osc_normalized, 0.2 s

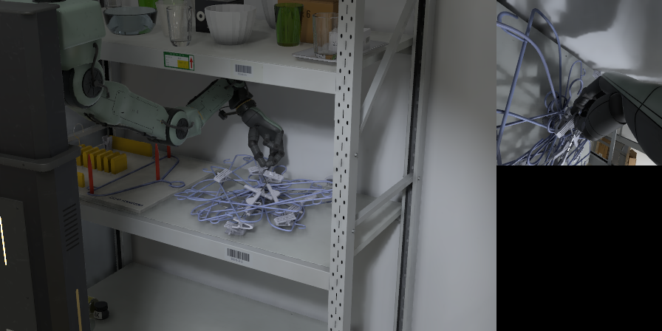R 713 -176 101, -63 -27 -73, 62 -73 -28, 0, tips 17 52 144, 31 66 148, 7 64 146, -13 52 67. Base. Camera -1274 -1101 901, 84 41 -35, 44 -90 -1

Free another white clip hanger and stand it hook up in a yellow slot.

[-0.002, -0.001, -0.008, 0.000, 0.000, 0.000, 1.00, -0.004, 0.008, 0.001, -0.003, -0.010, 0.005, 0.001, -0.007, 0.005, 0.000, 0.000, 0.000, 0.000, 0.000, 0.000]
